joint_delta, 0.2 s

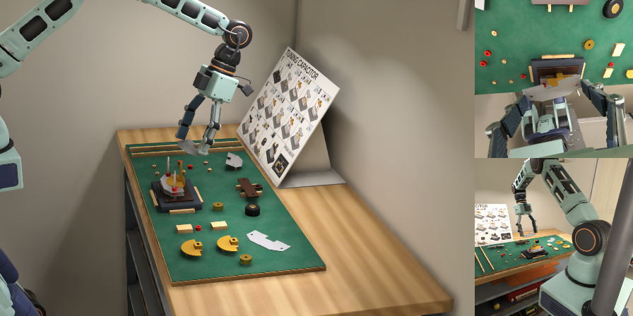R joints 4 45 -16 73 3 86 -20, 501 -145 150, -41 -1 -91, 3 -100 0, 105. Torso joints 378. Base. Camera -244 -1776 851, 44 81 -38, 89 -46 3

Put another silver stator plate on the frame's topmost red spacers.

R518458479608532447554497 B500500500
